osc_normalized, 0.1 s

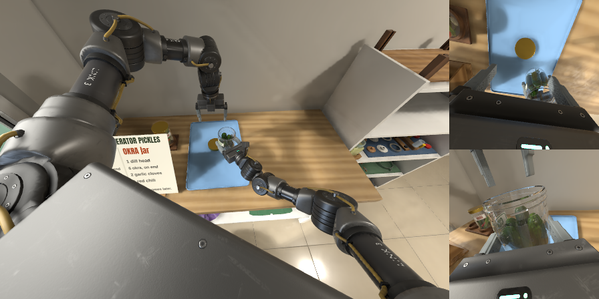R 558 241 142, 53 85 -5, 85 -53 0, 81. L 586 323 231, 1 0 -100, 46 -89 0, 108. Base. Head 26 53. Camera 117 33 721, 54 26 -80, 43 -90 0

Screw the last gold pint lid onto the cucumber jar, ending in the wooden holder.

[0.000, 0.000, 0.000, 0.000, 0.000, 0.000, -0.26, 0.023, 0.005, -0.172, -0.005, 0.003, 0.259, -0.97, 0.000, 0.000, 0.000, 0.000, 0.000]
